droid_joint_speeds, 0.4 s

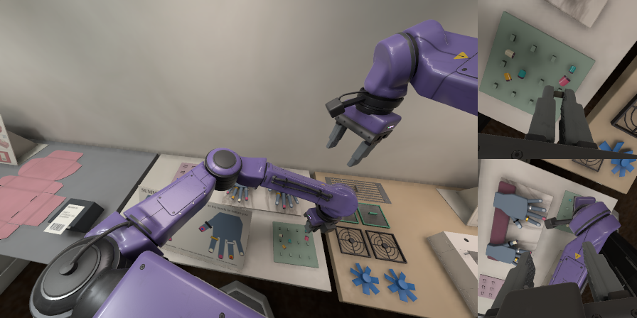R joints 138 23 62 83 97 112 -122, 498 -97 423, 0 0 -100, -71 -71 0, 60. L joints 87 -8 77 72 -58 -96 -38, 432 -127 100, -4 5 -100, 55 -83 -6, 12. Torso joints 810. Base. Camera 124 31 706, 63 27 -73, 40 -92 0

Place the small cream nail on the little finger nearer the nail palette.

[0.01, 0.00, 0.00, -0.01, 0.00, 0.01, -0.01, 0.36, -0.12, 0.06, 0.16, -0.22, -0.18, -0.23, -1.45, 0.90, -0.004, 0.000, 0.000, 0.000]
